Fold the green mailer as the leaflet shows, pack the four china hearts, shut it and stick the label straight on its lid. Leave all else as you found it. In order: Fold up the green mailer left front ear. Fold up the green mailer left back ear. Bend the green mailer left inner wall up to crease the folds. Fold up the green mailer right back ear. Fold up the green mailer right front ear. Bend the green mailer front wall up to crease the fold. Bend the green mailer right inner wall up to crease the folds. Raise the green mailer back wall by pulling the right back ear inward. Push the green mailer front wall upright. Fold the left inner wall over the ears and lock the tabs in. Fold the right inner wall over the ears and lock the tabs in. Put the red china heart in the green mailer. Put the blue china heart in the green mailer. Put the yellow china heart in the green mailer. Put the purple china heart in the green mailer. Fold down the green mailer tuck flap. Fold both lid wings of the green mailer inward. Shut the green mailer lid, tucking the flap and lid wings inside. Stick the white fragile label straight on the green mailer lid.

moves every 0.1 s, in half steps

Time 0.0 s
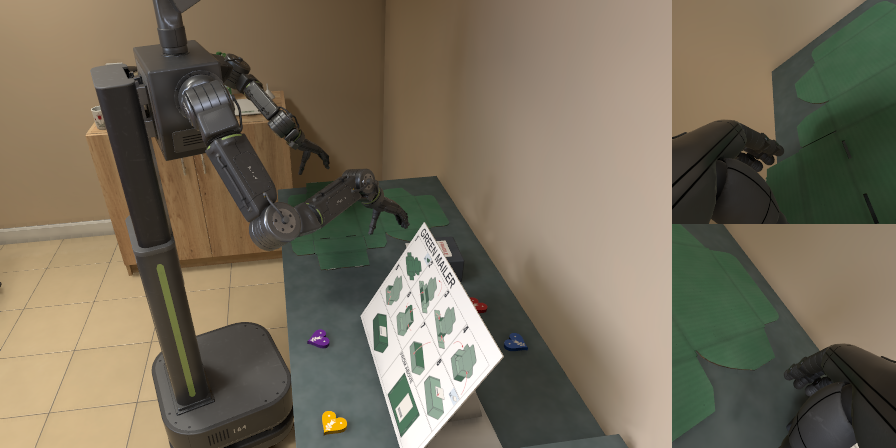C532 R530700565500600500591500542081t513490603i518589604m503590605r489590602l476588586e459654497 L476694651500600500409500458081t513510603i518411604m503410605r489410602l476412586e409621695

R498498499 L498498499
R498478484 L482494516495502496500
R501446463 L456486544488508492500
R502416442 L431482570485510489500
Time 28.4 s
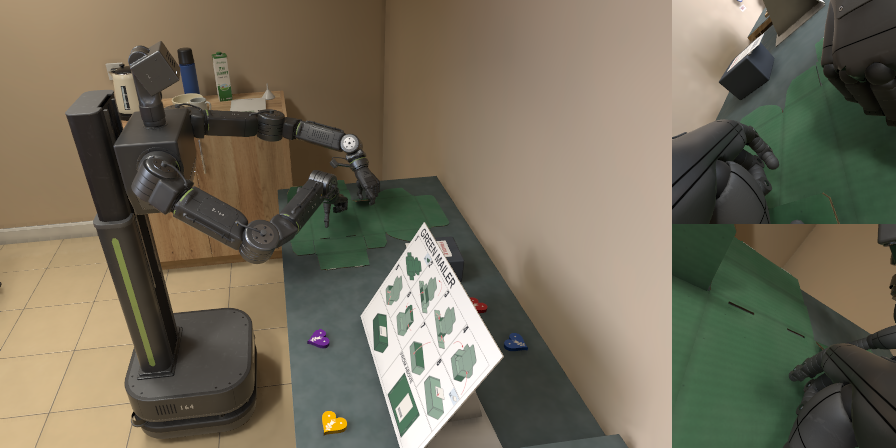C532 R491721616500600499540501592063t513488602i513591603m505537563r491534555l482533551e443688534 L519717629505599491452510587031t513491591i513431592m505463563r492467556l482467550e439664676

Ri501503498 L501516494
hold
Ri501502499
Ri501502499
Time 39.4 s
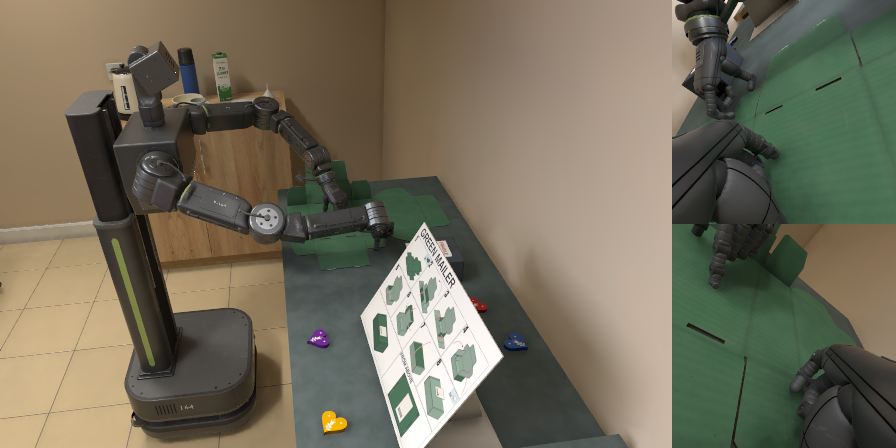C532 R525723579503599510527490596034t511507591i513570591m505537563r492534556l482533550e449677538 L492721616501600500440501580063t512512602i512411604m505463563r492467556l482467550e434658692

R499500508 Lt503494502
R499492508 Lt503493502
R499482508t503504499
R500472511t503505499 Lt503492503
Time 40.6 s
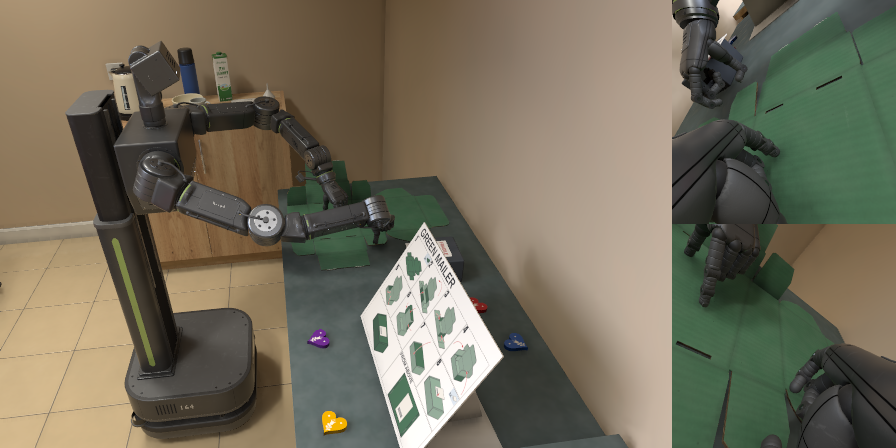C532 R525718578504599515526484595026t515514589i513570591m505537563r492534556l482533550e449677535 L492721617500600500440500580062t513511603i514409603m505463563r492467556l482467550e434658692

R500552489t498496501 Li501507502
R499538502t498495501 Li500509503
R499520513 Lt502490503i500510503
R498508519 Li500511503
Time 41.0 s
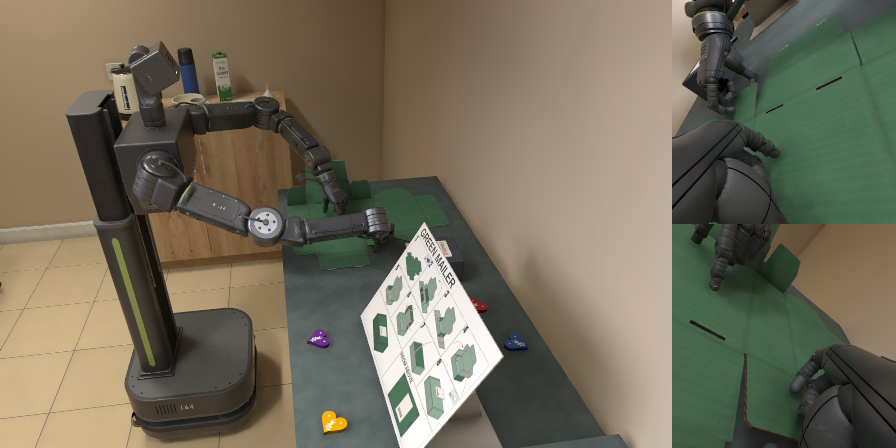C532 R525723578505598517526483595031t513510591i513570591m505537563r492534556l482533550e448679536 L492721617501600500440501580062t513512603i513410603m505463563r492467556l482467550e434658692

R498504523 Lt503489503i501512503
R499500522 Li501513503
R499494517497500501500 Li501514504
R499480513495500502500 Lt503488504
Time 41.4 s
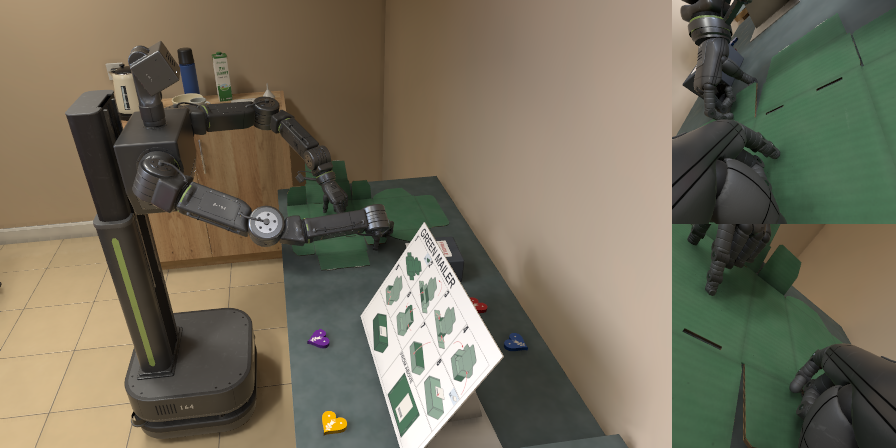C532 R525723581504599516526484595031t513509591i513570591m505537563r492534556l482533550e448679537 L492721617501600499440501580062t513512603i513411604m505463563r492467556l482467550e434658692

R499464513492500503500e505480494 Lt503487504
R497450516490500502500
R497442525 Lt503487504
R494442543493500501500
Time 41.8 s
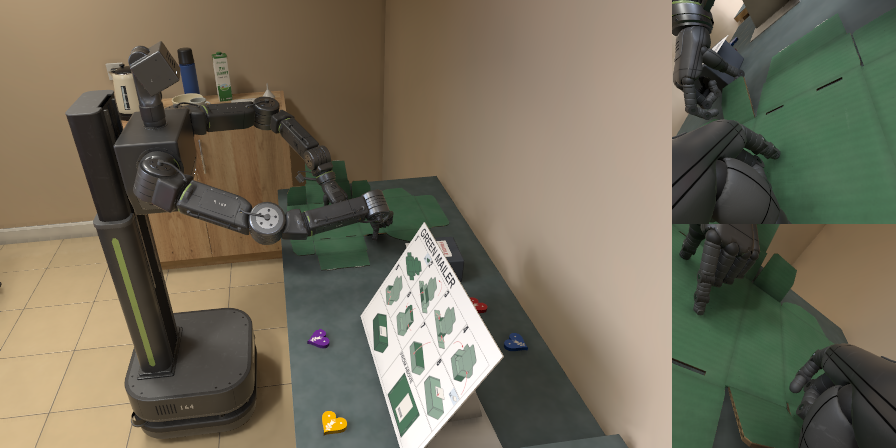C532 R525715584503599511526488596031t513509591i513570591m505537563r492534556l482533550e449676536 L492721617501600499440501580062t513512603i513411604m505463563r492467556l482467550e434658692

R493444569 Lt503486504
R488462594t499500500
R487488611
R486518610 Lt503486504
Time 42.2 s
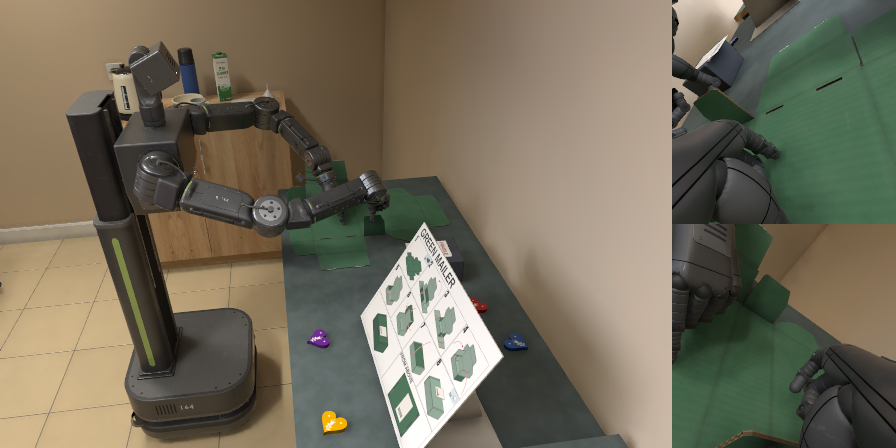C532 R523709598503599510526490596032t512509591i513570591m505537563r492534556l482533550e451674541 L492721617501600499440501580062t513512603i513411604m505463563r492467556l482467550e434658692

R489542598 Lt503485504
R491552573
R494550548
R497536527t501500500
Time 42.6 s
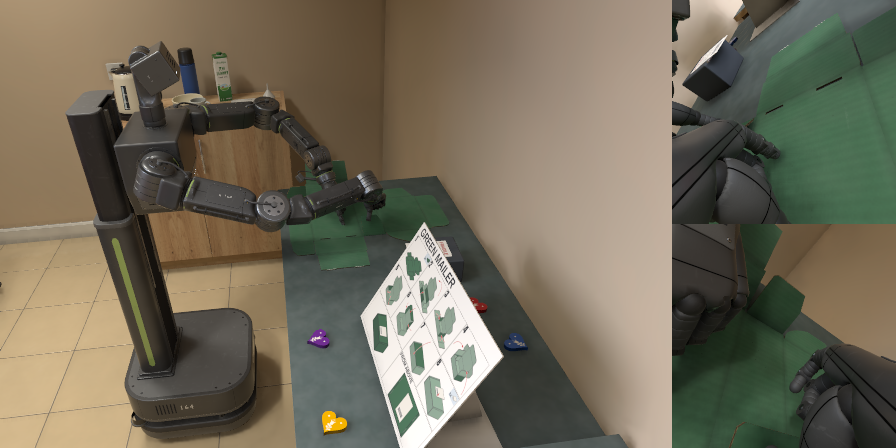C532 R521717610503599510526490596032t512509591i513570591m505537563r492534556l482533550e451676551 L492721617501600500440501580061t513511603i513411604m505463563r492467556l482467550e434658692

hold
R500510504 Lt503485503
R500504500
hold
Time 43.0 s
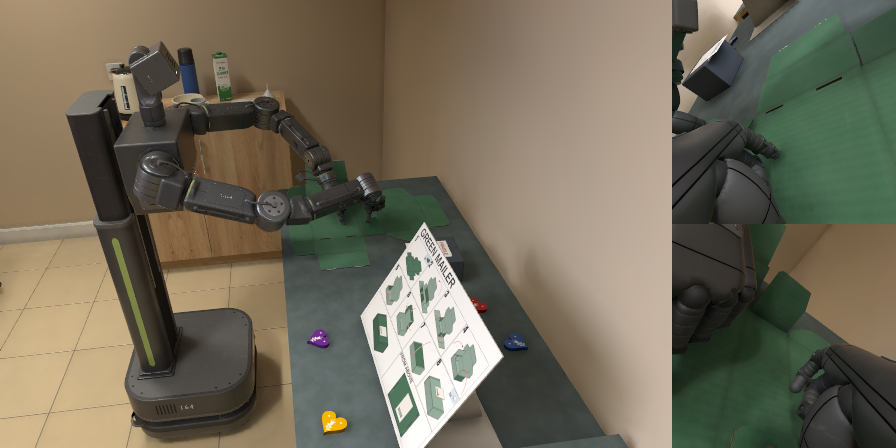C532 R521719611503599510526490596032t513509591i513570591m505537563r492534556l482533550e450676552 L492721617501600500440501580062t513512603i513411604m505463563r492467556l482467550e434658692

Lt503484504
hold
hold
R502502501
R502504501 Lt503484504
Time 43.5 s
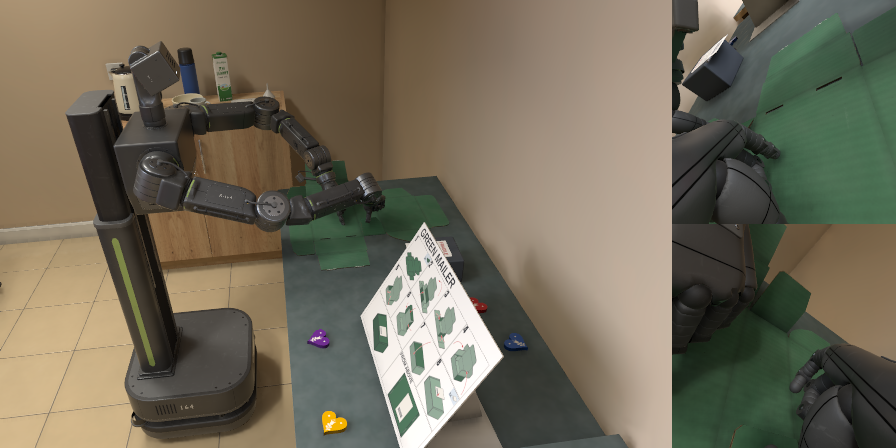C532 R521719611503599510526490596032t513509591i513570591m505537563r492534556l482533550e450676552 L492721617501600500440501580061t513511603i513411604m505463563r492467556l482467550e434658692

hold
Lt503483504
hold
hold
R503480484
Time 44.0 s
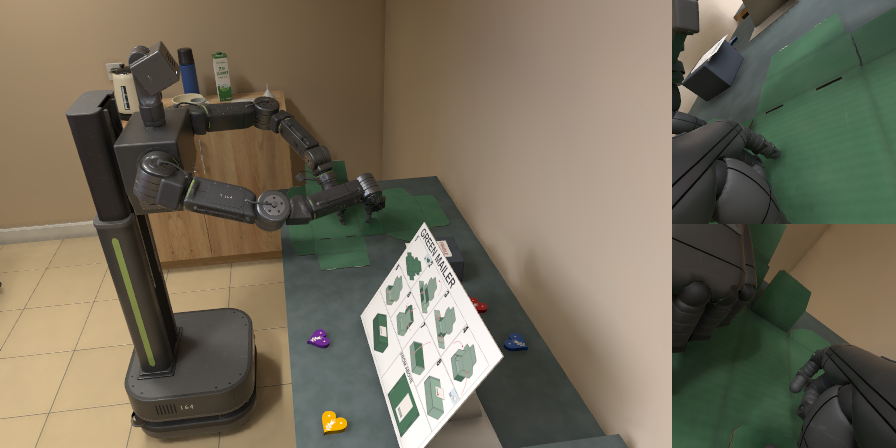C532 R521719611503599510526490596032t513509591i513570591m505537563r492534556l482533550e450676553 L492721617501600500440501580061t513511603i513411604m505463563r492467556l482467550e434658692

R505462465 Lt502484503
R508448442
R511446428t500501500
R508438438e504474451
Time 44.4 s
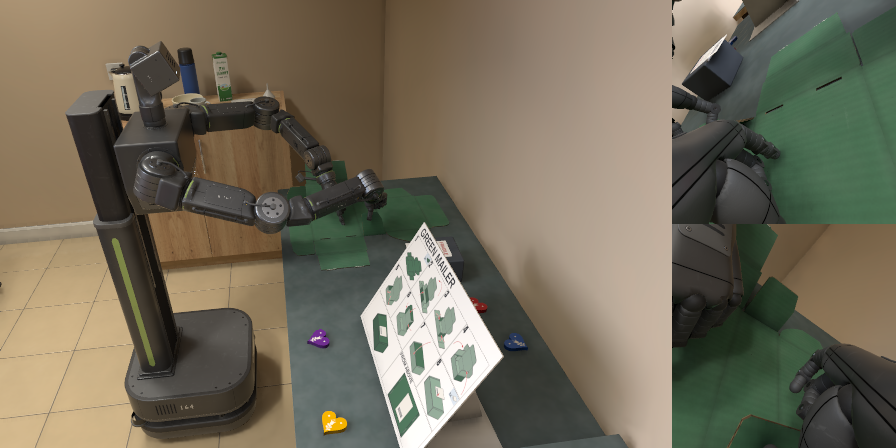C532 R522712604503599510526490596031t513509591i513570591m505537563r492534556l482533550e451675547 L492721617500600500440500580061t513511603i513411604m505463563r492467556l482467550e434658692

R500432452t499500500e505472456
R471440458t500499500e492492431
R436458452e475508394 Lt502483504
R407480443500498500500e460522370
